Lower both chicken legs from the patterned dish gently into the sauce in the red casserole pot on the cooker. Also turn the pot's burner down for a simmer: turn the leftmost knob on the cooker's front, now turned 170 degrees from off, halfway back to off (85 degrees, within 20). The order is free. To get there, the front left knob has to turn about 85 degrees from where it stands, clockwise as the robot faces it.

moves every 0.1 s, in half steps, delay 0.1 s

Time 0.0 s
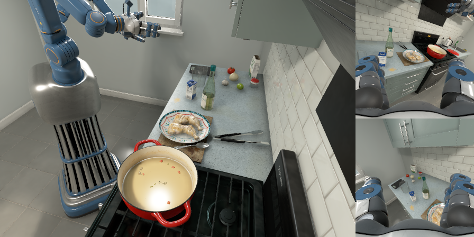C538 R469560495581507558555525420114t500428616i515570617m485570617e363518491 L434611610564507424429467437115t500572616i515429617m485429617e350548642

hold
R501504498t500505500i500494500m500494500
R504512498498502503500t500511500i500488500m500488500
R509528496496506507500t500511500i500489500m500489500
R516544493496508510500t500510499i500490499m500490499
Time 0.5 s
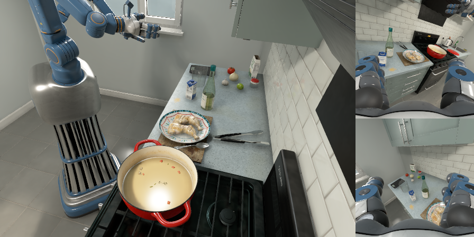C538 R469562494582509557553525419104t500435617i515562618m485562618e364518491 L434611610564507424429467437115t500572616i515429617m485429617e350548642

R521562489494510513500t500502500i500499500m500499500
R526576488491514518500t500512501i500491501m500491501
R532586487492516521500t500503500i500497500m500497500
R532592487492518521500t500506500i500495500m500495500
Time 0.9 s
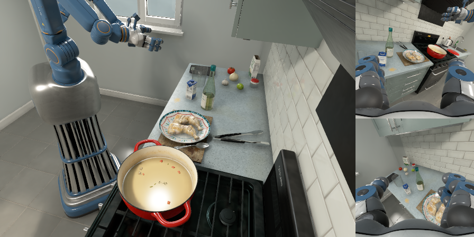C538 R475577492585521549543526414087t500445617i515555618m485555618e369519488 L434611610564507424429467437115t500572616i515429617m485429617e350548642

R532594487489518521500t500516499i500487499m500487499
R532594487489518521500t500502500i500499500m500499500
R533594485489518521500t500495499i500504499m500504499
R531594484491518523500
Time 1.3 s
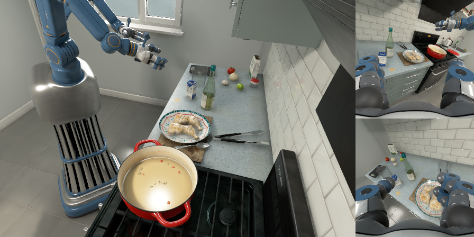C538 R483600489585540533525525406076t500451617i515550618m485550618e383523481 L434611610564507424429467437115t500572616i515429617m485429617e350548642

R533592485491518523500
R533592485489518521500i500502500m500502500
R533592485490516520500
R533592485490516520500
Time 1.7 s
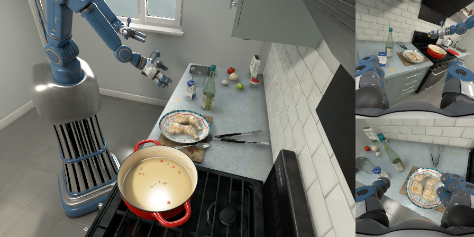C538 R490619486582554521511521403086t500445616i515554617m485554617e394528477 L434611610564507424429467437115t500572616i515429617m485429617e350548642

R532594487489518521500
R532594487489518521500
R533592485489518521500e585544546
R534592483489518521500e587546568
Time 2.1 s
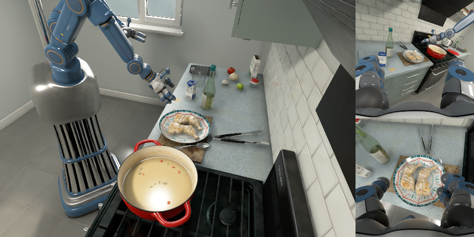C538 R498642483572569505494513401086t500445616i515554618m485554618e416540480 L434611610564507424429467437115t500572616i515429617m485429617e350548642

R535590486490518520500e584554578
R535586486490518520500e576560578
R530574486491516515500e563560570 L498498499
R525560487493512512500e547554557
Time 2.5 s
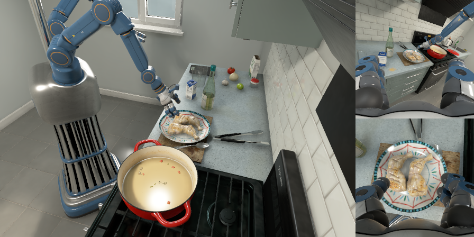C538 R504660481561579493482505402086t500445616i515554618m485554618e429550492 L435611610564507424429467437115t500572616i515429617m485429617e350548642

R517544492494510510500
R510526495496506507500
R505514496498504503500
hold
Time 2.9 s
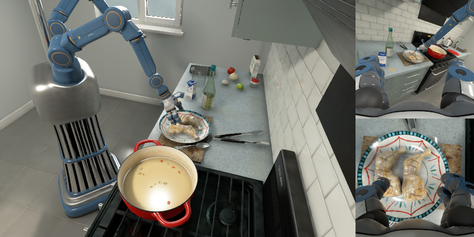C538 R508669479555582486476500403086t500445616i515554618m485554618e436559501 L434611610564507424429467437115t500572616i515429617m485429617e350548642

R500500500
hold
Rt500501500
R503502499501500503500t500505500i500495500m500495500
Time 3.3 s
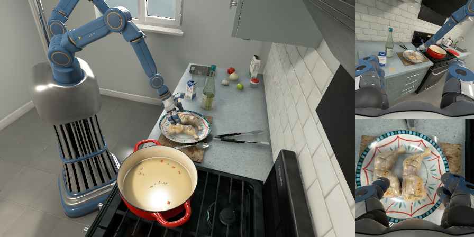C538 R508669479555582486475500403086t500445616i515554618m485554618e437560501 L434611610564507424429467437115t500572616i515429617m485429617e350548642

R507508500500500507500
R512518500500500514500t500505500
R518528502502500523500t500501500i500499500m500499500
R522534502502502527500t500507500i500495500m500495500e514546450
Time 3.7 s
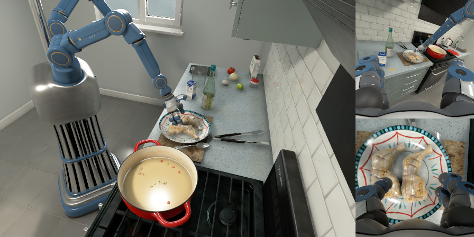C538 R510672479548587486475498403077t500450616i515550617m485550617e438562499 L434611610564507424429467437115t500572616i515429617m485429617e350548642

R523538500500502526500t500502500i500497500m500497500e515556453
R518540497501500517500t500505500i500496500m500496500e514558462
R513542498501500510500t500499500i500499500m500499500e512554472
R507542500e509546482
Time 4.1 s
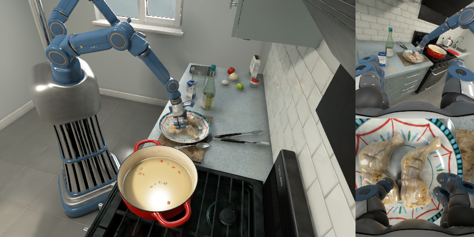C538 R515682479532594486475495403070t500453616i515546618m485546618e442577488 L434611610564507424429467437115t500572616i515429617m485429617e350548642

R506540499e508540491
R503534499e508532498
R502526501e508524503
R500518500e505516503
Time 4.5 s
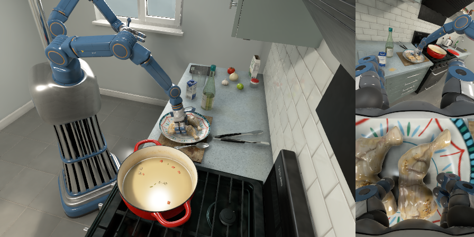C538 R516689479532594486475495403072t500452616i515546618m485546618e443583487 L434611610564507424429467437115t500572616i515429617m485429617e350548642

R498512499e502510501
R500506500500500500500e503508502
hold
hold
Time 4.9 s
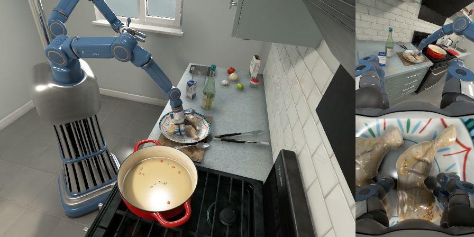C538 R516691479532594486475495403072t500452616i515546618m485547617e444586487 L434611610564507424429467437115t500572616i515429617m485429617e350548642

Rt500499500m500501500
Rt500501500m500499500
Rt500505500i500495500m500495500
hold
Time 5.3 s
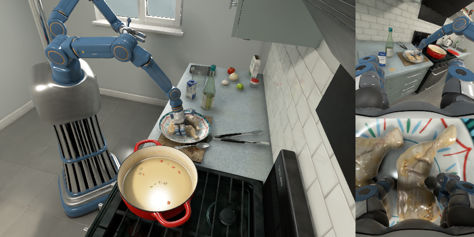C538 R516691479532594486475495403071t500452616i515546618m485547617e444586487 L434611610564507424429467437115t500572616i515429617m485429617e350548642

Rt500505500i500495500m500495500
Rt500505500i500495500m500495500
R498498499t500505500i500495500m500495500
R498498499t500505500i500495500m500495500
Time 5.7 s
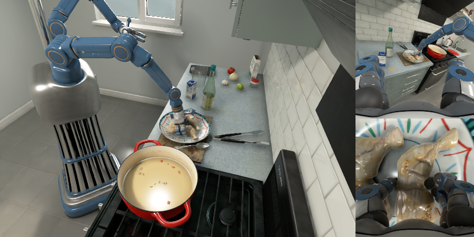C538 R516692479532594486475495403061t500458616i515541618m485542618e444586487 L434611610564507424429467437115t500572616i515429617m485429617e350548642

Rt500505500i500495500m500495500
Rt500505500i500495500m500495500
Rt500505500i500494500m500495500
Rt500501500m500494500
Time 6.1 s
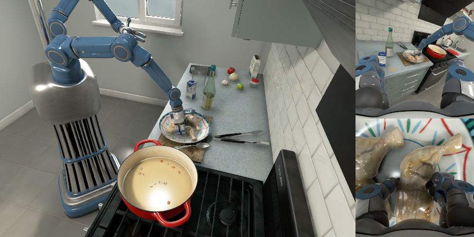C538 R516691479532594486475495403055t500461616i515538618m485538618e444585487 L434611610564507424429467437115t500572616i515429617m485429617e350548642

Ri500496499
Ri500499499m499493499
Rm499493499
Rt500501499m499493499
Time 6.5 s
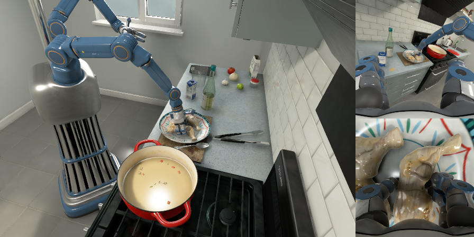C538 R516691479532594486475495403054t500459617i515537618m486535618e444585487 L434611610564507424429467437115t500572616i515429617m485429617e350548642

hold
Rm499493499
Rt500501500
Rm499494500
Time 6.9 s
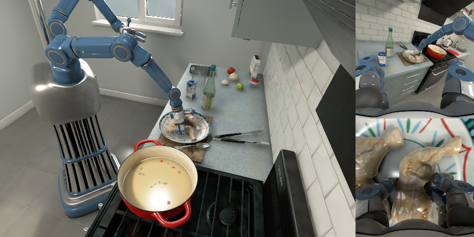C538 R516691479532594486475495403053t500458616i515537617m485531618e444585487 L434611610564507424429467437115t500572616i515429617m485429617e350548642

Rt500501500m500494500
Rt500501500m500493499
Rm500492499
Rt500501500m499492499
